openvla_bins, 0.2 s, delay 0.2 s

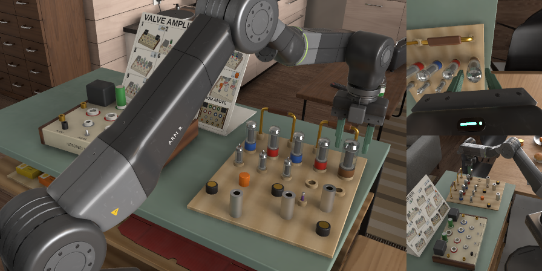R 347 21 1001, -1 87 49, 89 23 -39, 50. Base. Camera 610, 1 -87 -49

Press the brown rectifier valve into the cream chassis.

128 131 130 128 128 128 115 128 128 128
